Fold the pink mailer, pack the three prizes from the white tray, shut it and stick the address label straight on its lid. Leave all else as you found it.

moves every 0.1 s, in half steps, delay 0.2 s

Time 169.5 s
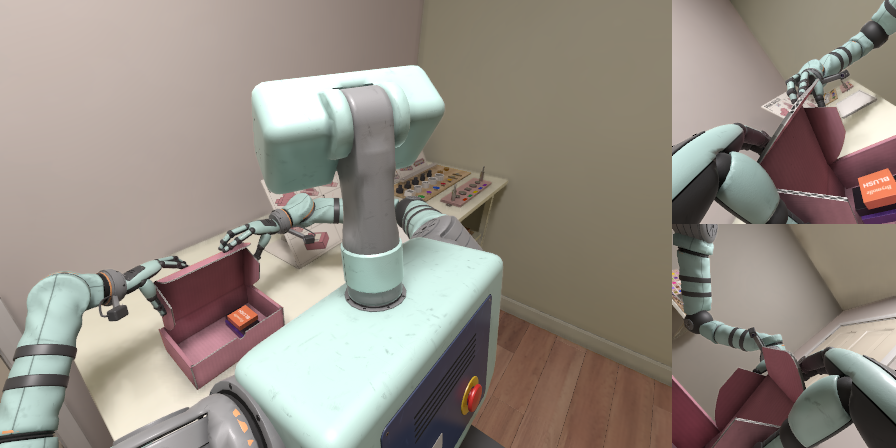C528 R445609413441567455457427447081t513487602i518590604m503590605e551597445 L415614390537585538475549416080t512513602i518410604m503411605e407623292

R524520476520492523500i500498501 L520512483515512506500
R523524478520492523500 L518514482513512506500t502494502
R523526480520492523500t500504501i501499500 L516516482512512508500
R524528482520494523500 L516516482512512508500
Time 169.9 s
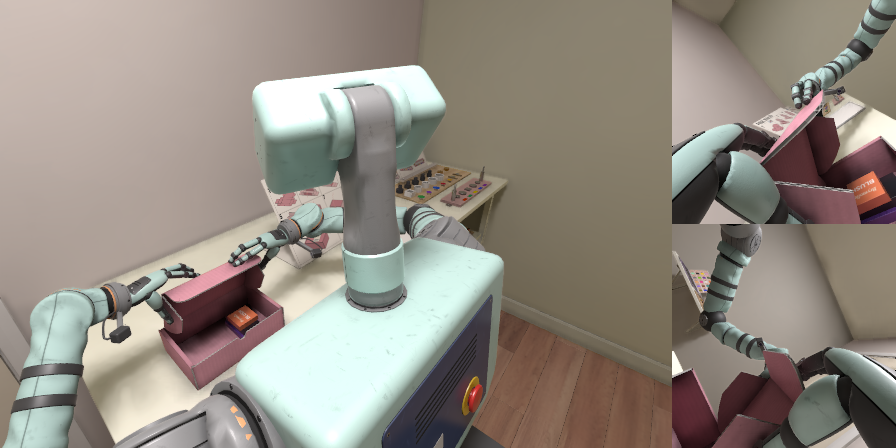C528 R450613408432563462472430434081t513489603i517589604m503590605e557602443 L420617387537582544466556425080t513512603i518410604m503411605e411628289

R524526484519494520500i502498501 L509516484512514510500
R517514492512492514500 L482516497508518515500t500496501
R510502501506492508500t501502501 L455516512506522521500
R506498508503494505500 L443522523510526528500
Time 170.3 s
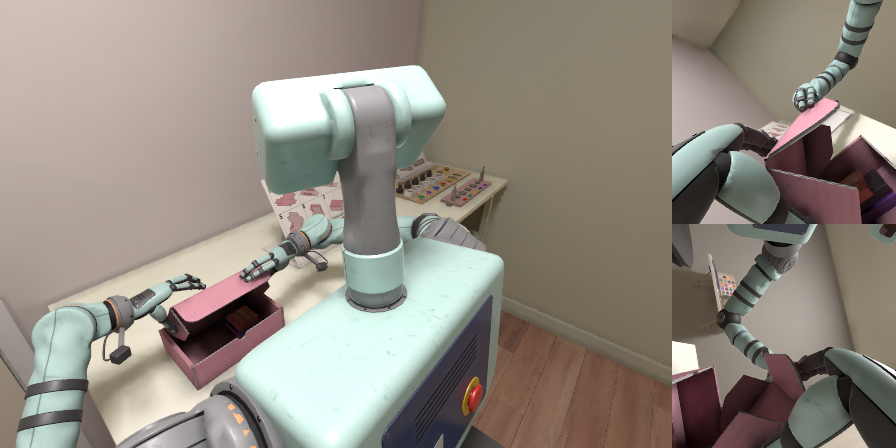C528 R455619405424556469486438423081t512491603i517590604m503590605e562607440 L422621383536580548455560434080t514510604i518410604m503411605e414632287

R508498509501496502500e499510496 L447526530517526534500t499502499
R507498504501498502500t500499500i501497501e499508496 L463526535522524538500t499504499
Rt500498499 L482526539527518537500
Rt500497499i500497501 L509524548527510527500
